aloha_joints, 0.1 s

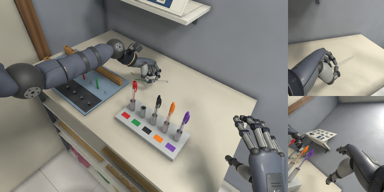R joints 11 61 -39 94 26 38 30, 542 -253 180, 67 60 -43, 32 29 90, 96, tips 15 -12 123, 21 106 124, 4 106 125, -13 107 122, -28 104 102. L joints 42 6 -14 48 52 -51 2, 708 89 57, -4 -63 -78, -100 6 0, 0, tips 18 -36 106, 19 -55 108, 6 -44 65, -10 -43 58, -21 -41 53. Torso joints 816. Base. Camera 214 -182 553, 58 38 -72, 61 -79 8
[0.731, 0.110, -0.241, 0.846, 0.904, -0.883, 0.033, 0.00, 0.018, -0.036, 0.106, 0.019, -0.055, 0.108, 0.006, -0.044, 0.065, -0.010, -0.043, 0.058, -0.021, -0.041, 0.053, 0.192, 1.062, -0.680, 1.636, 0.453, 0.658, 0.520, 1.00, 0.015, -0.012, 0.123, 0.021, 0.106, 0.124, 0.004, 0.106, 0.125, -0.013, 0.107, 0.122, -0.028, 0.104, 0.102, 0.816, 0.000, 0.000, 0.000]

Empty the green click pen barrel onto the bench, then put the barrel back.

[0.727, 0.098, -0.259, 0.869, 0.864, -0.878, 0.071, 0.00, 0.018, -0.041, 0.104, 0.020, -0.052, 0.106, 0.006, -0.044, 0.065, -0.010, -0.042, 0.058, -0.021, -0.041, 0.053, 0.192, 1.062, -0.680, 1.637, 0.452, 0.657, 0.520, 1.00, 0.015, -0.012, 0.123, 0.021, 0.106, 0.124, 0.004, 0.106, 0.125, -0.013, 0.107, 0.122, -0.028, 0.104, 0.102, 0.816, 0.000, 0.000, 0.000]
